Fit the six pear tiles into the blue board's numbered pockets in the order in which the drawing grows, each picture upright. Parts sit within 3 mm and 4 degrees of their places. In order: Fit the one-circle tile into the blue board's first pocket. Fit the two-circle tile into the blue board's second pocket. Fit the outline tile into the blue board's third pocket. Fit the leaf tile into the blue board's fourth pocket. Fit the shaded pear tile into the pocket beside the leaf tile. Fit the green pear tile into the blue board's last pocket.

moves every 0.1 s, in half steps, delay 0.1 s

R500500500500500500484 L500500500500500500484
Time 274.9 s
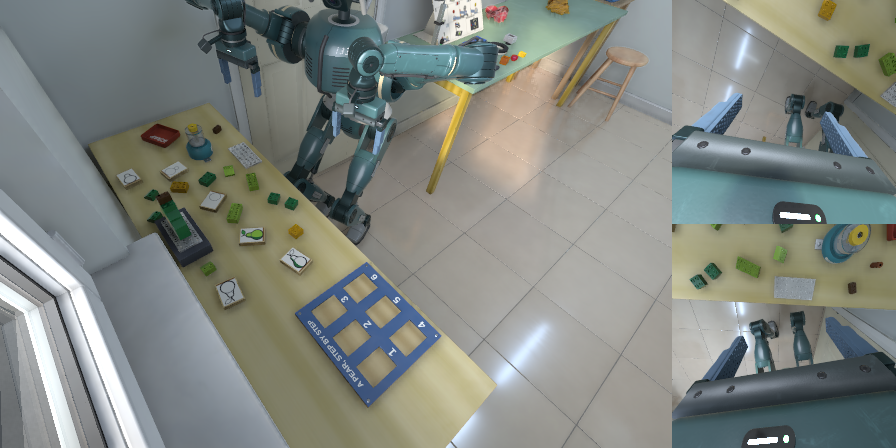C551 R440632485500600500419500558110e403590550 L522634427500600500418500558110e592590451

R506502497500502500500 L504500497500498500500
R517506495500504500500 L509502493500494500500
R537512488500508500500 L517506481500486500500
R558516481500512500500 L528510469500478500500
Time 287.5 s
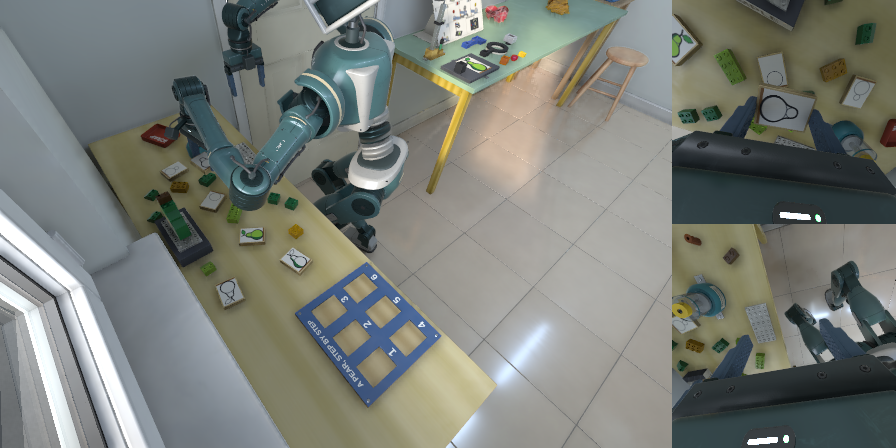C551 R437649508500600500575500566094e473587571 L418665434495600494421499561072e468634379

B485516565
B484517570
B483518574
B482518577
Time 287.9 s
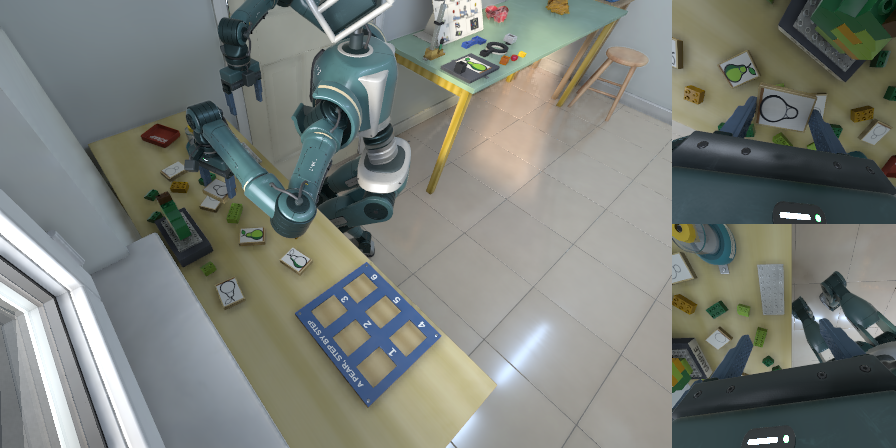C551 R440649485500600500563500578094e466587555 L434665409496600493412499547072e489634365

B482518580
B481519582
B481520582
B481520582
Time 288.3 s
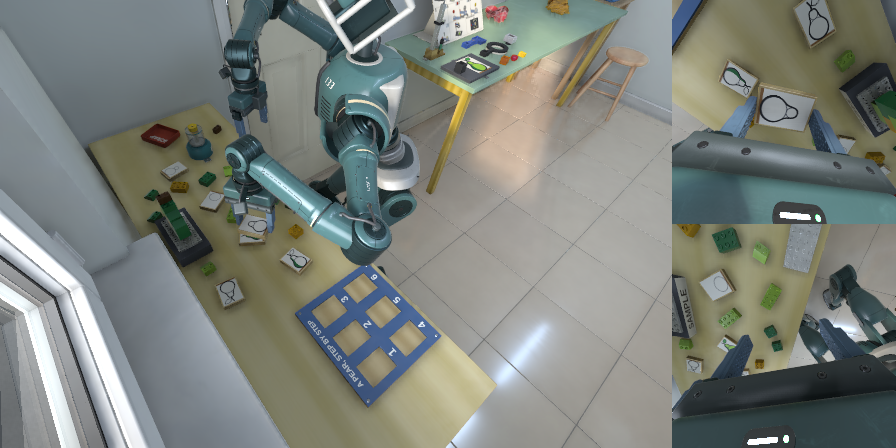C551 R453649450500600500539500592094e459587521 L468665375498600493402499521072e539634347

B482519580
B482518580
B482518578
B483517574
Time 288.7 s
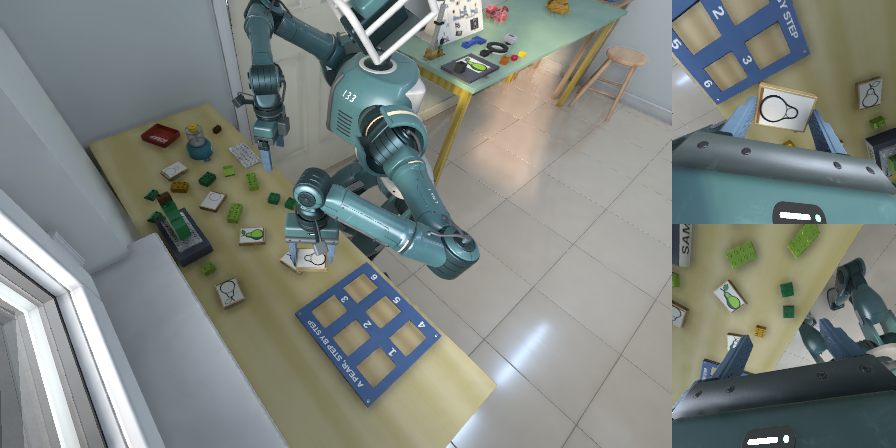C551 R472649423500600500515500599094e460587493 L505665354500600492400499496072e580634344

B484517570
B485516566
B486515561
B488513555
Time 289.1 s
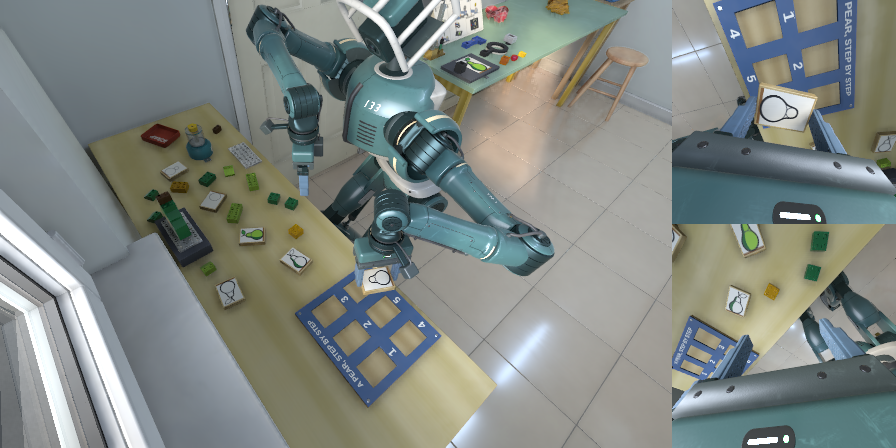C551 R494649404500600500494500600094e467587471 L540665343501600492403499476072e614634349

B489512549
L500500500500500498500 B491510542
B493508534
B494506526
